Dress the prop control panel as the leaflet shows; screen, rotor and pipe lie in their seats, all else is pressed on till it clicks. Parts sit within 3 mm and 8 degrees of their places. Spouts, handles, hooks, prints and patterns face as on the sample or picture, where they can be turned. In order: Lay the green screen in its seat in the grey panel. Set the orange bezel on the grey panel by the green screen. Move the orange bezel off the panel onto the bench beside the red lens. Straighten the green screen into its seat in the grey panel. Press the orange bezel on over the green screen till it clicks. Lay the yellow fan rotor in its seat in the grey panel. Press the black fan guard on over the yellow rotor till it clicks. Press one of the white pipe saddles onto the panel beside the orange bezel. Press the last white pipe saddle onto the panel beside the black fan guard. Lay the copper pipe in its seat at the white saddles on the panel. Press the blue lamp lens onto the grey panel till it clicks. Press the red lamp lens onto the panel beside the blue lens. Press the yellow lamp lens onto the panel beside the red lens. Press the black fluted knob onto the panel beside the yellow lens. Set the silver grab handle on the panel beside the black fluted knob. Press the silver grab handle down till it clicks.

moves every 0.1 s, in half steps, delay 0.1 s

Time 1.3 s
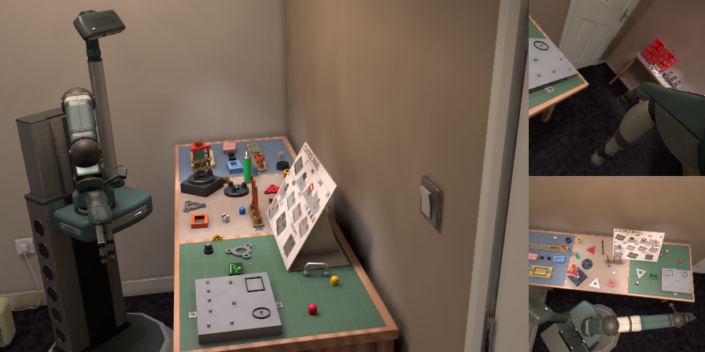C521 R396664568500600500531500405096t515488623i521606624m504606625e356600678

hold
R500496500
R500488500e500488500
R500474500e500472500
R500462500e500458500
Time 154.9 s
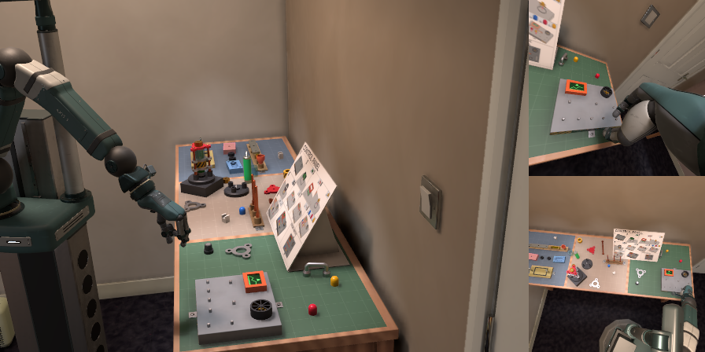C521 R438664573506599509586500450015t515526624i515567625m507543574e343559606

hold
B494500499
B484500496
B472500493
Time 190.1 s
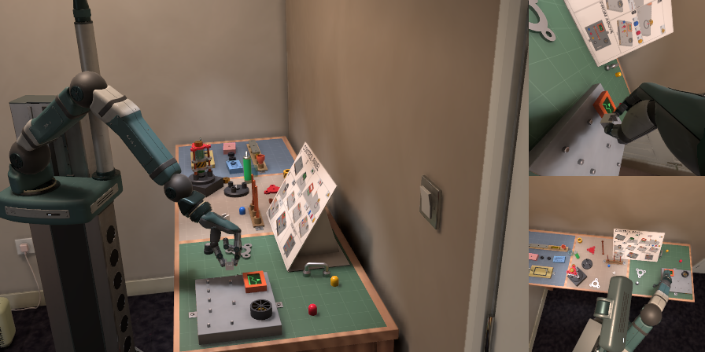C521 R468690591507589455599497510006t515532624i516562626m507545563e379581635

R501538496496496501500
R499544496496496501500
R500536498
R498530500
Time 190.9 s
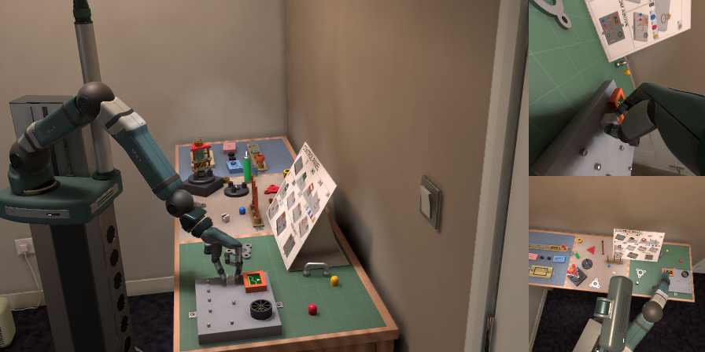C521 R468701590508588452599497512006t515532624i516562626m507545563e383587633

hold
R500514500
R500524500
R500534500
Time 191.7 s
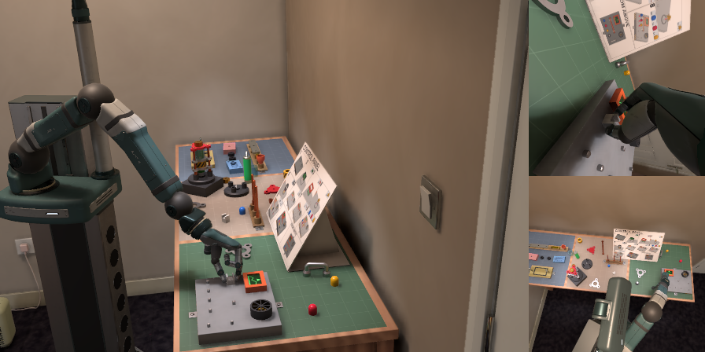C521 R468702590509587452599496512006t513532624i515561625m507545563e384589632

R500526498
R500514498
R500504498
R500496500
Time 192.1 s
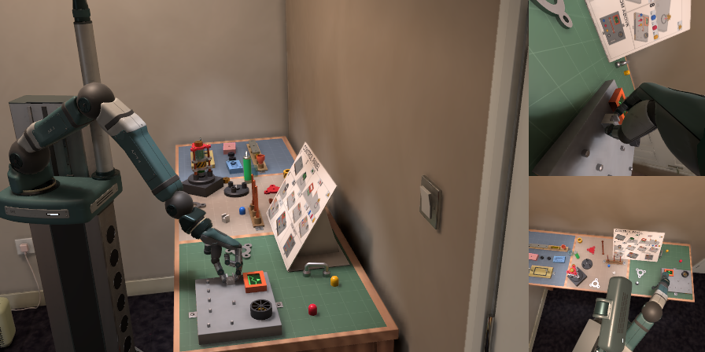C521 R468701590509587452599497512007t514532624i515562625m507545563e384588633

R500496500
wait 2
Rt503534485
hold
R498496500
hold
R500496498
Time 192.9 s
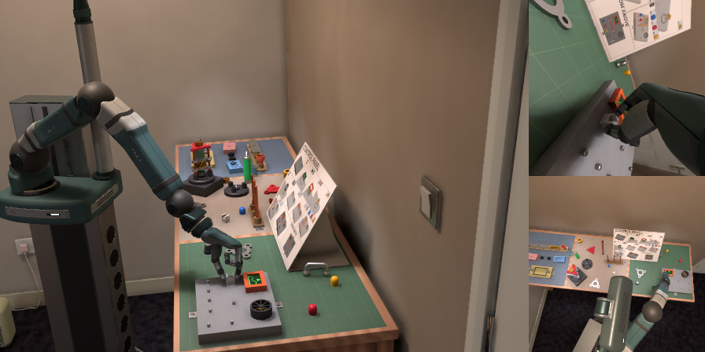C521 R468701590508588453599498512007t515532624i516562626m507545563e383587633

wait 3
R500494500
hold
hold
Rt502526490i504475489
Rt500509498i501491498
Rt500499500i500501500
Rt499497500i498503500
R498496500t499496499i499505499
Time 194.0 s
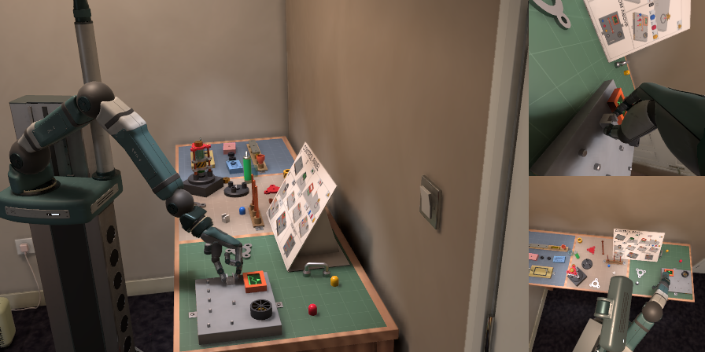C521 R469701590508588453599497512009t516530625i516562626m507545563e383587633

Rt499493499i499508499m500498503
Rt500495500i500506500m500497505
Rt500497500i500503500m500498508
Rt500500501m500500506
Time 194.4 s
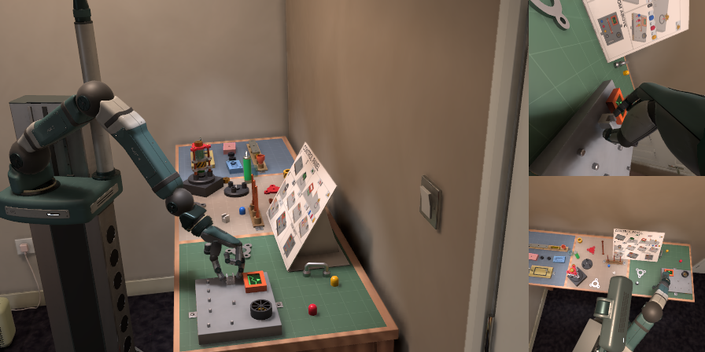C521 R469700590508588452599497512018t515523624i515570625m507543566e383587633

Rt500501500m500501506
hold
hold
hold
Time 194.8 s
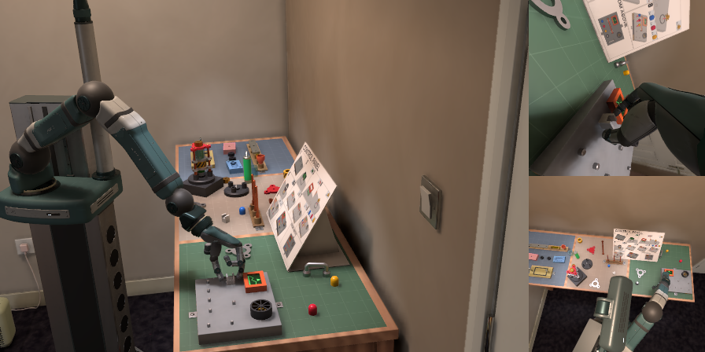C521 R468700590508588452599498512018t515524624i515570625m507543573e383587633

hold
R500502500
hold
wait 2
R498476500
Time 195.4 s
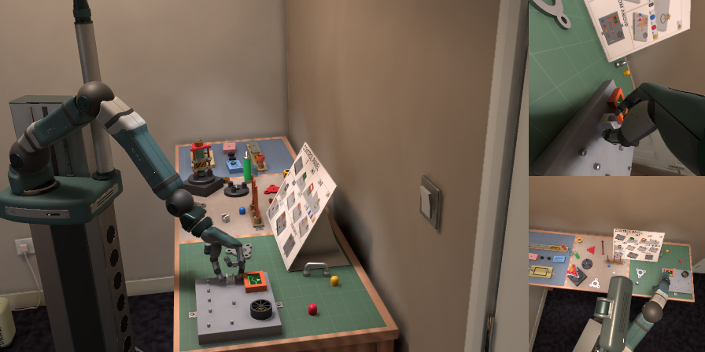C521 R468700590508588452599498512018t515524624i515570625m507543574e383587633

R498454500502502499500
R498440500510512494500
R500444498516520492500
R501460496521524489500
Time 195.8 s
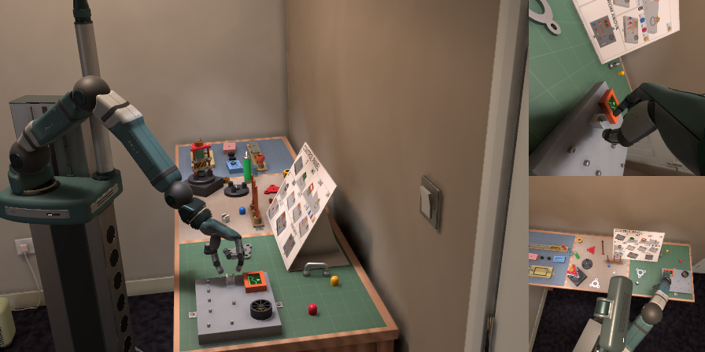C521 R468693590508589455600496509018t515524624i515570625m507543574e380583634

R499476496521526489500
R499486498523526489500
R499488498522526487500
R499488496522526487500
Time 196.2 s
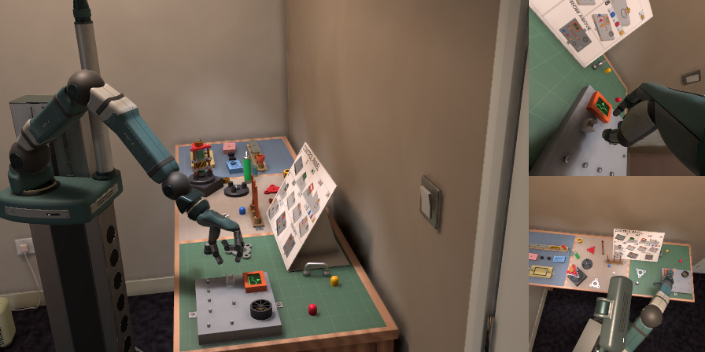C521 R468687590508594468599488490018t515524624i515570625m507543574e377579634

R499488496522526487500
R499488498522524487500
R499488498522524487500
R499488498521524489500
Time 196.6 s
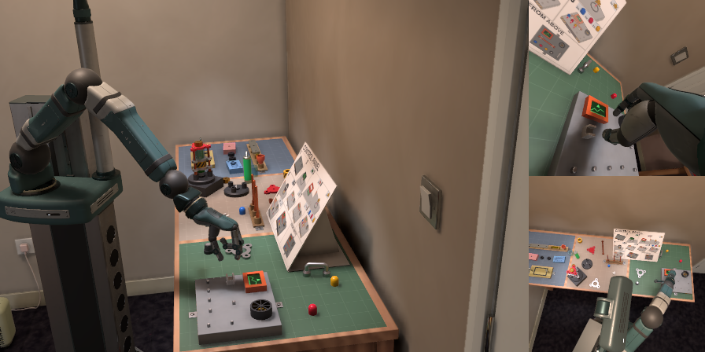C521 R468685590512597481594482470018t515524624i515570625m507543574e376578634

R499490498521524489500
R497492497517520490500
R499494498512514493500
R499496498
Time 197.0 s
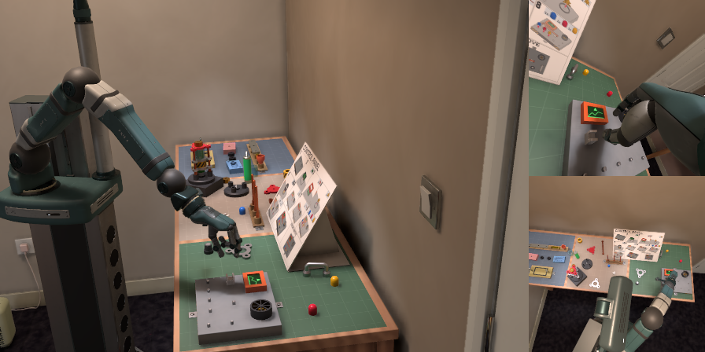C521 R468683590518598493586481452018t515524624i515570625m507543574e375577634

R500498500502502499500
R498500500
hold
hold
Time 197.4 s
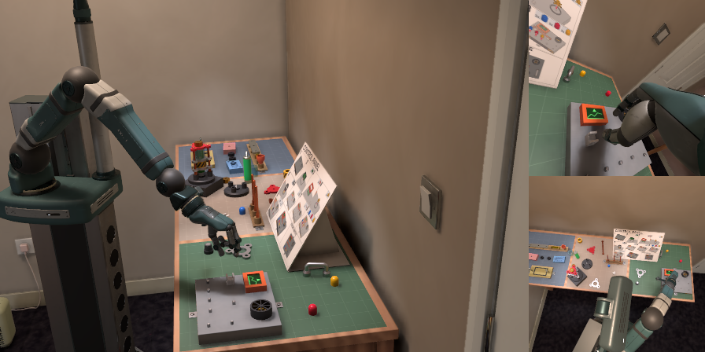C521 R468682590519598495584481449018t515524624i515570625m507543574e375577634

R500500500
B497500502
B487500506
B472500512
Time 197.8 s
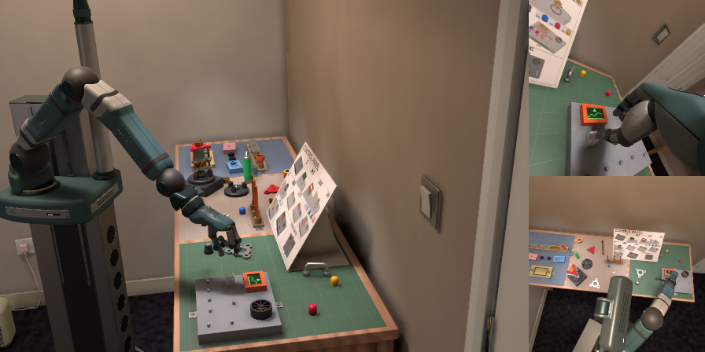C521 R469683590519598495584481449018t515524624i515570625m507543574e375577634

B457499518
B446499523
R500498502 B439499525
B437499525
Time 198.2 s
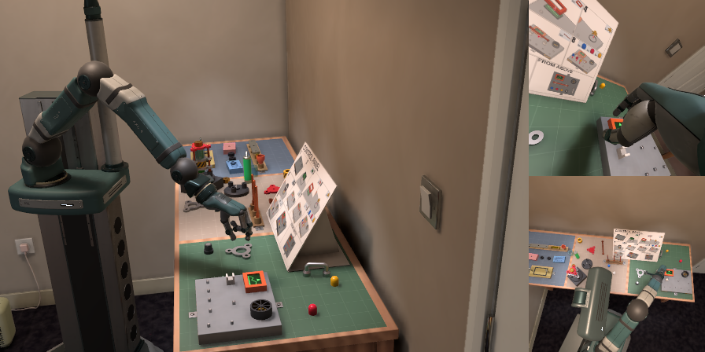C521 R476683616519598496587481454018t515524624i515570625m507543574e379577652

B438498526
R500500500 B443499523
B452499519
R499500496 B465499513
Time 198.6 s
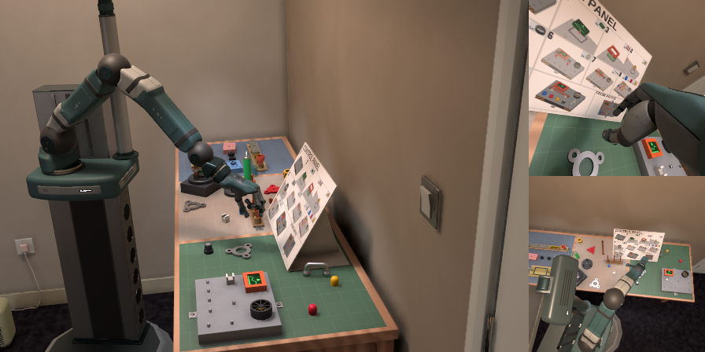C521 R484682652520598497590481460018t515524624i515570625m507543574e385577681

B480500509
hold
R499500498
hold
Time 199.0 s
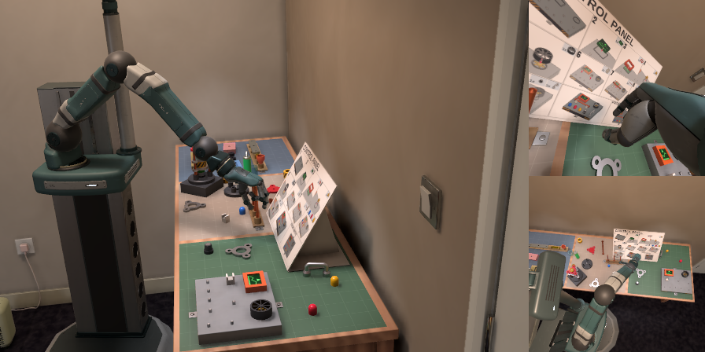C521 R486682662520598498590481462018t515524624i515570625m507543574e387577692

hold
hold
R487502511507504498500
R471506526514510495500
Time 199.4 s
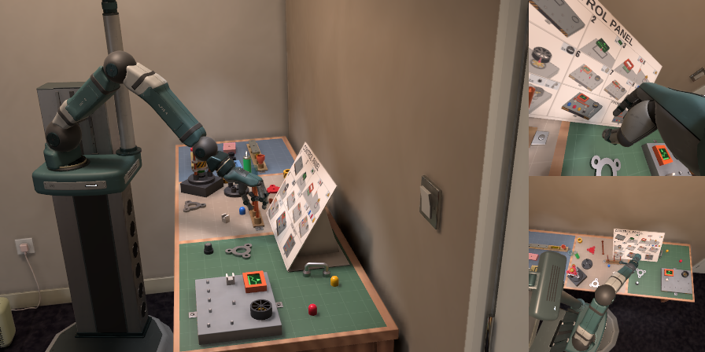C521 R486682662520598498590481461018t515524624i515570625m507543574e387577692

R455510542520516493500
R444512550525520490500
R438514553528522488500
R435514554527520490500
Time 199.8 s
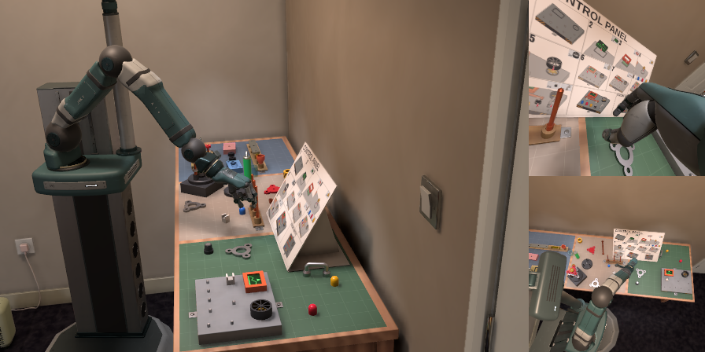C521 R477685671526596510584482448018t515524624i515570625m507543574e384573694

R436514552527520490500
R434514550529522491500
R432516549529522491500
R432516549529520491500
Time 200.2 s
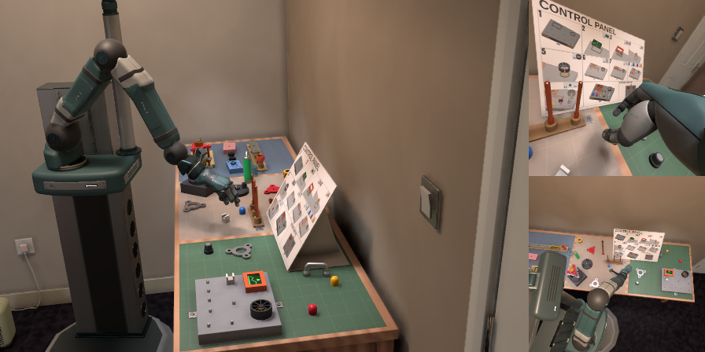C521 R463687681536590524573489433018t515524624i515570625m507543574e380568698

R433520547529520491500
R439526540527520492500
R458536529518512494500
R480542516509506498500
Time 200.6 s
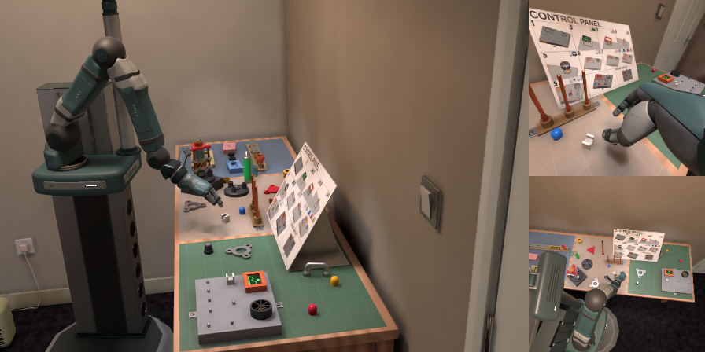C521 R450691690546582535563498422018t515524624i515570625m507543574e378567700

R492532506
hold
R500500500500500500500
hold
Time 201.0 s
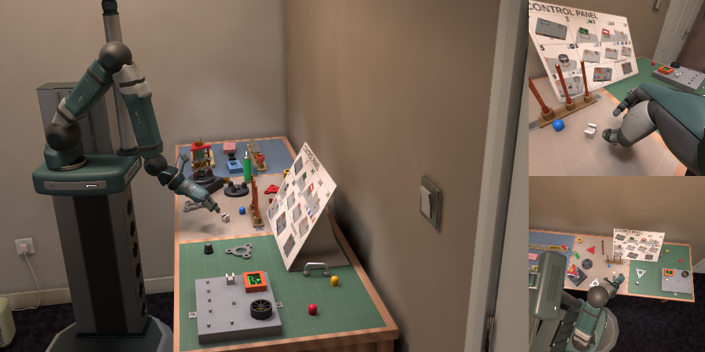C521 R449696692546581536562500421018t515524624i515570625m507543574e383571699

hold
R500500500
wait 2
R512510511500496502500
R525520523497490503500
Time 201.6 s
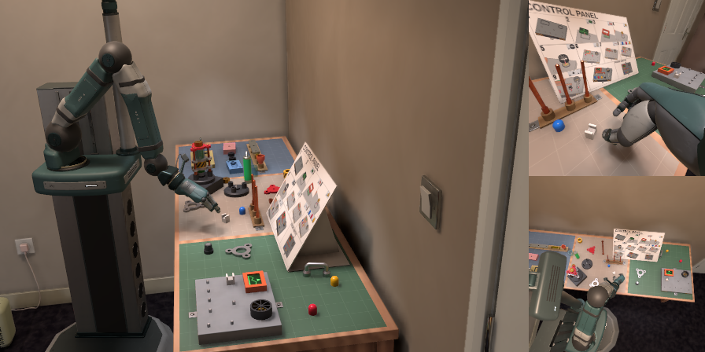C521 R449696692546581536561500421018t515524624i515570625m507543574e383571699

R535528531497486505500
R537530534497486505500
R530532528497490503500
R520534519498492501500
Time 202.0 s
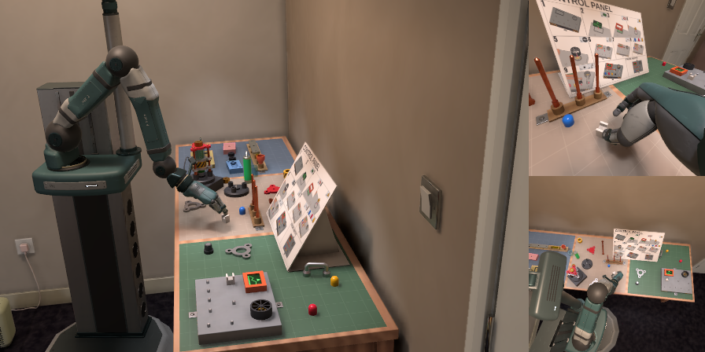C521 R455702697541583538568500426018t515524624i515570625m507543574e388575701

R510532511
R503528505
hold
R498506500
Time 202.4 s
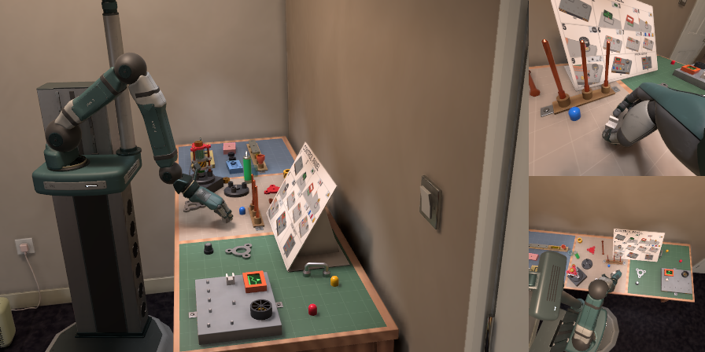C521 R458708700539584538570500429018t515524624i515570625m507543574e393581702

hold
hold
Rt500505500i500496500
hold
Ri500496500
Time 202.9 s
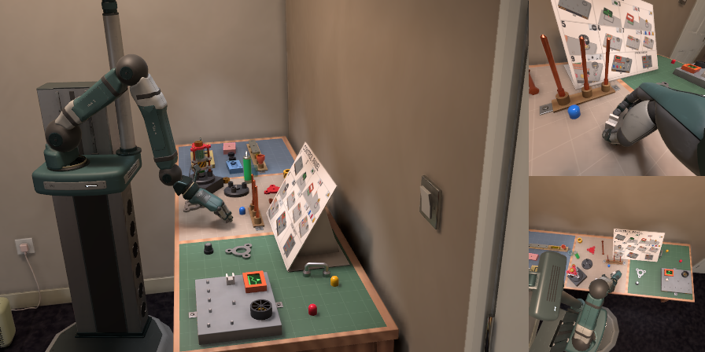C521 R458709700539584538570500429017t515524624i515569625m507543574e394581702

Rt500504500i500496500
Rt500504500i500496500
Rt500504500i500496500
Rt500501500i500499500
Rt500506498i500494498m500500499
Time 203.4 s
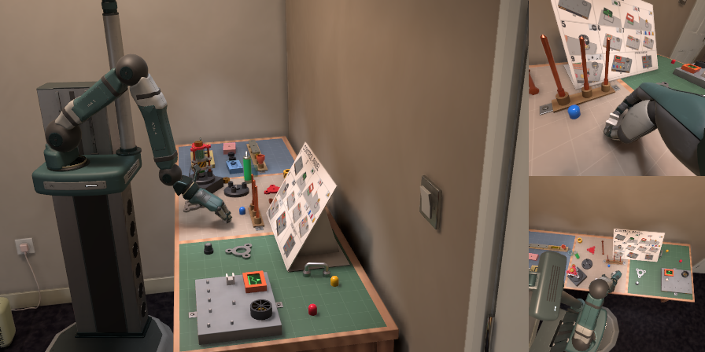C521 R458709700539584538570500429009t515530625i515564626m507543574e394581702

Rt501510497i502489497m500500497
Rt501512496i502488496
Rt501513496i502487496m500500497
Rm500500497
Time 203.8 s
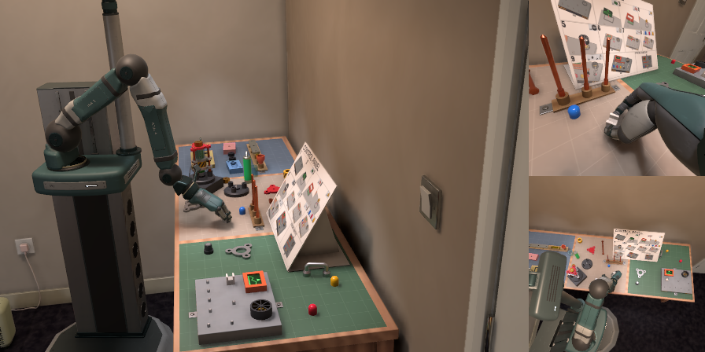C521 R458709700539584538570500429007t515531624i516563625m507543571e394581702

Rm500500497
Rm500500497
hold
R500496500t501516495i502485495m500500497
R500480500t502526490i504475490
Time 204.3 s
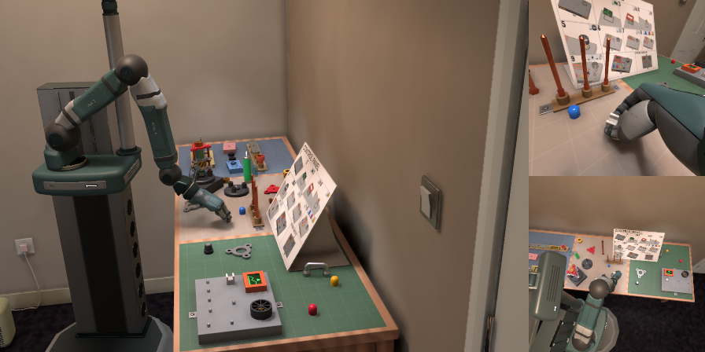C521 R458709700539584538570500429007t515531624i515563625m507543567e394581702

R500460500t504531487i506470486m500500497
R500438500i506469486m500501498
R499422498
R498414493t504531486m500501499
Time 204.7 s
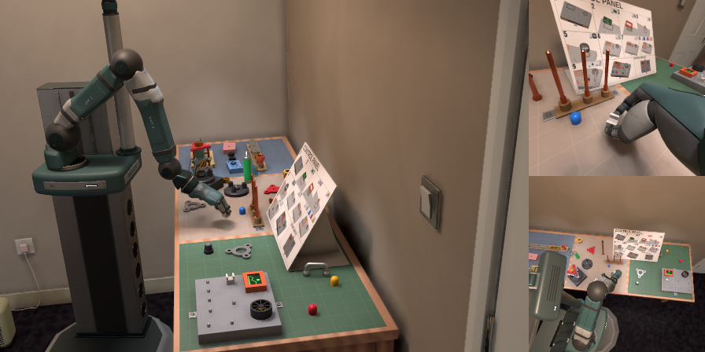C521 R458702700539584538570500429006t515532624i515562625m507544564e389576703

R497418489500502502500
R495434486500502502500
R497452489
R498476493
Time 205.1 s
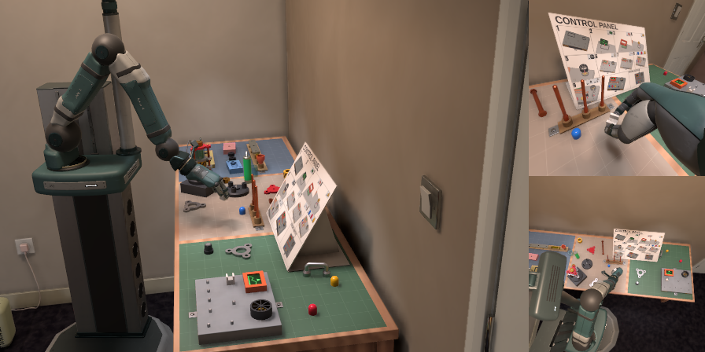C521 R457686698539584537569500428006t515532624i515563625m507545563e376564704

R500492498500500500500
hold
hold
hold
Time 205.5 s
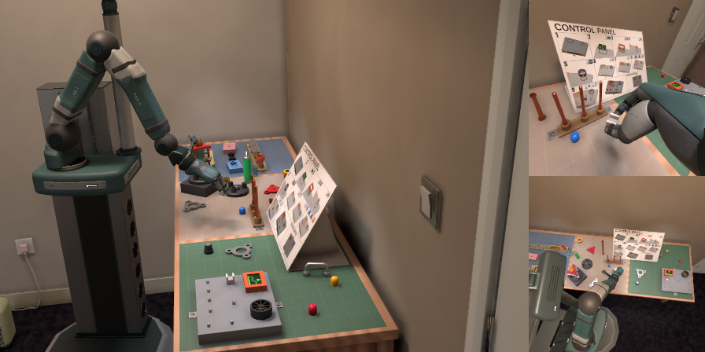C521 R457683697539584537569500428006t515532624i515563625m507545563e373563704

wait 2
B502500500
B507500500
B516500500
B525500499
B533500497
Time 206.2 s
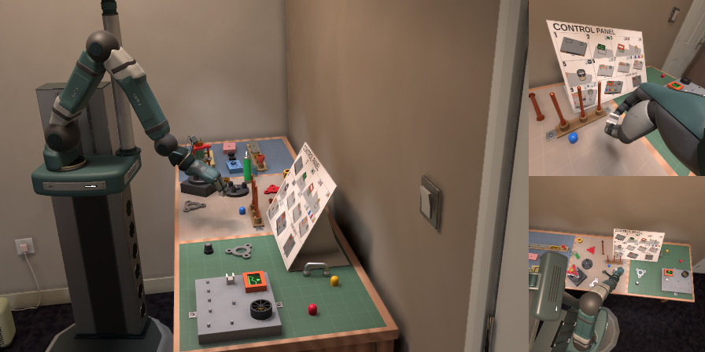C521 R457683695539584537569500428006t515532624i515563625m507545563e373563702

B540500496
B548500496
B554500497
B560499497
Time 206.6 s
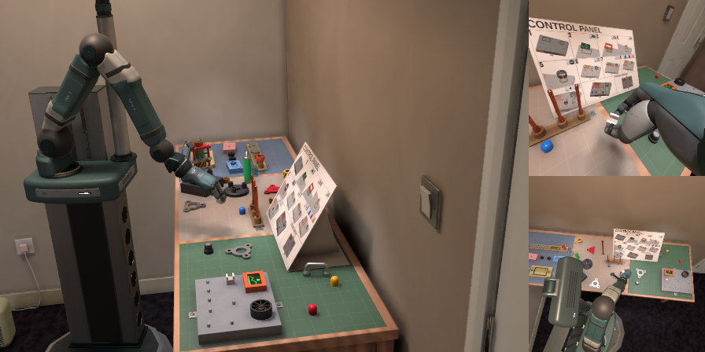C521 R456683679539584537569500428006t515532624i515563625m507545563e372563686

B565499498
B569500499
B572500501
B574500499
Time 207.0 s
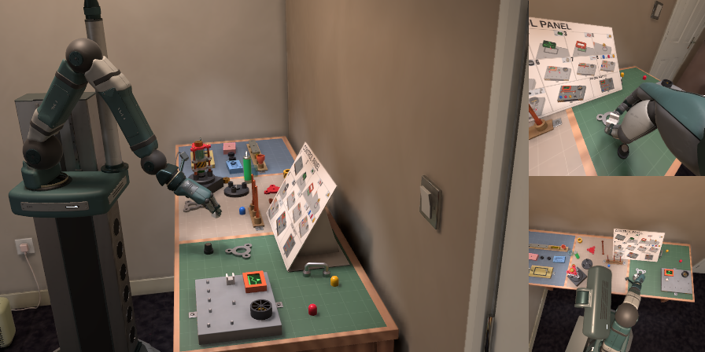C521 R454683652539584537569500427006t515532624i515563625m507545563e370563659

B575499498
B576499498
B575500499
B572500501
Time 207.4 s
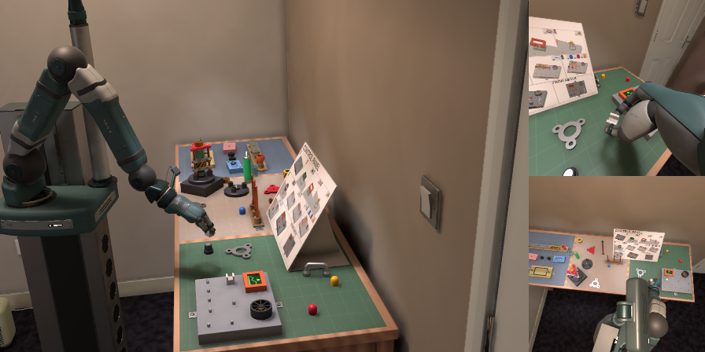C521 R452683620539584537568500427006t515532624i515563625m507545563e368563628

B569500500
B565500499
B561500499
B555500499
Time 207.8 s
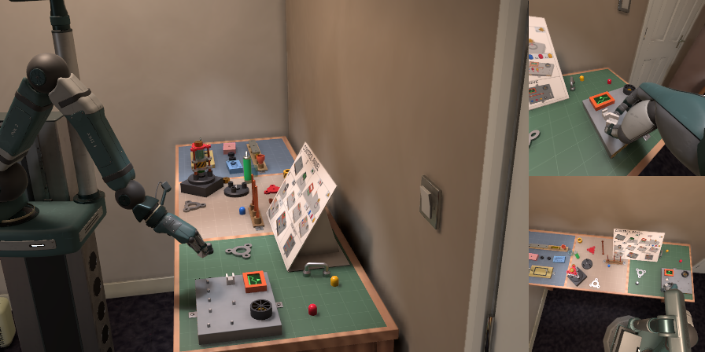C521 R449683592539584537568500427006t515532624i515563625m507545563e366563600

B548500499
B541500499
B534500499
B526500500
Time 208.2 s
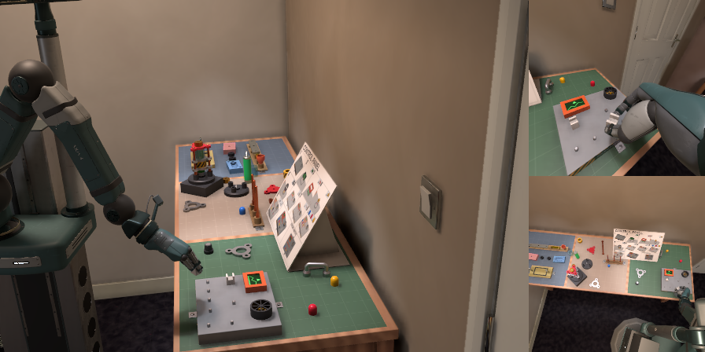C521 R448683571539584537568500427006t515532624i515563625m507545563e364563579

B517500500
B508500500
B505500503
B509500510
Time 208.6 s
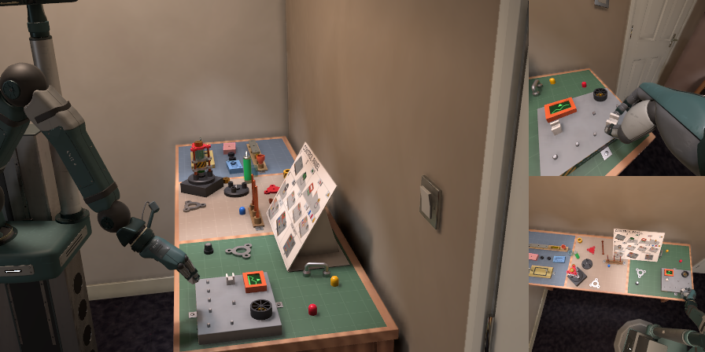C521 R447683562539584537568500427006t515532624i515563625m507545563e363563571

B517500520
B526500529
R500500500 B534501538
B542502546
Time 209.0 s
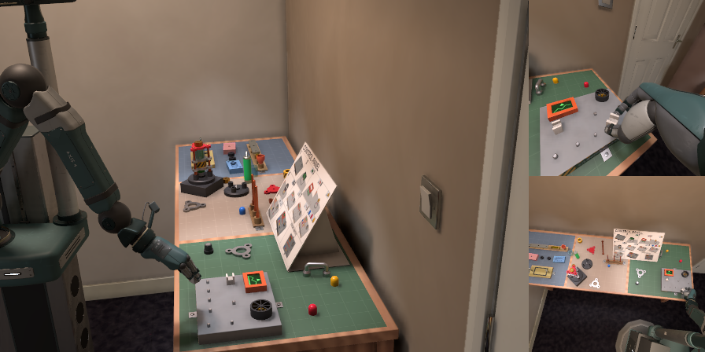C521 R448683562538584538571500430006t515532624i515563625m507545563e364563567

B548502553
R500500500 B555503558
B561503565
B565504571
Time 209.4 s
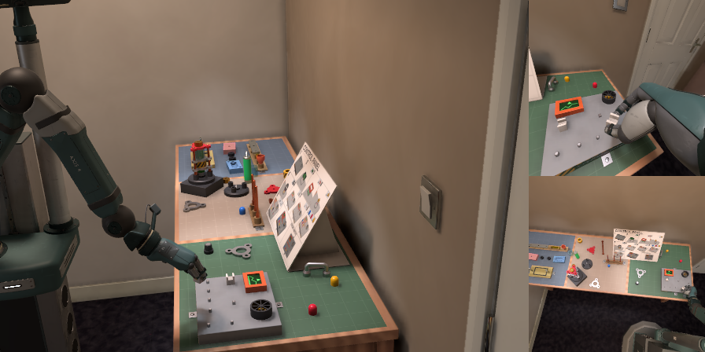C521 R451683563532584543581500441006t515532624i515563625m507545563e368563555

R500500500 B569505575
B572505579
B574505579
B575506581
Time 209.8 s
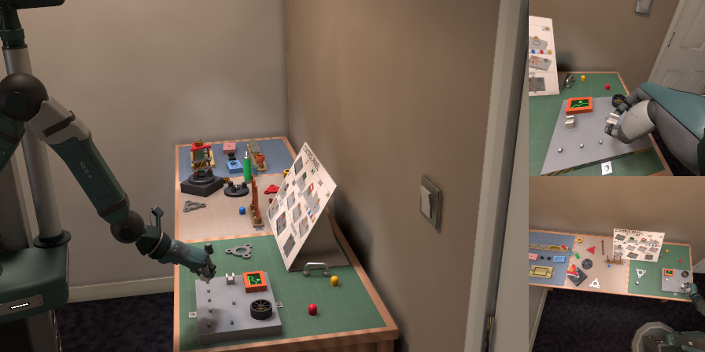C521 R456682564522584549592500460006t515532624i515563625m507545563e376563538

B575506581
B574506579
Rt503530487i506469485 B572505576
B569505574
